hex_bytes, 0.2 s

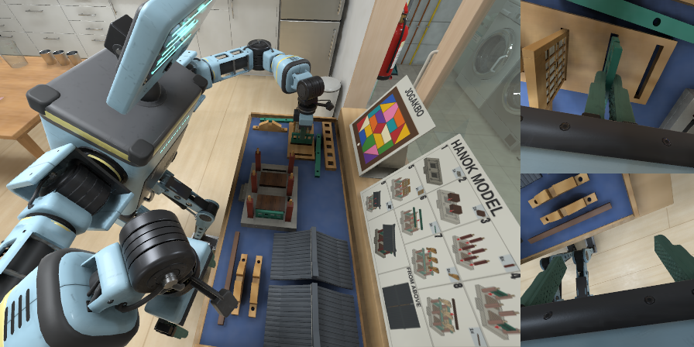R -122 476 112, 0 100 0, -28 0 -96, 110. L 165 635 739, 0 100 1, -12 1 -99, 7. Base. Camera 1506, -1 76 65, 100 1 0

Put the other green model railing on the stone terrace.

8008008008008008000007FA8186A8800800800FFF800800800
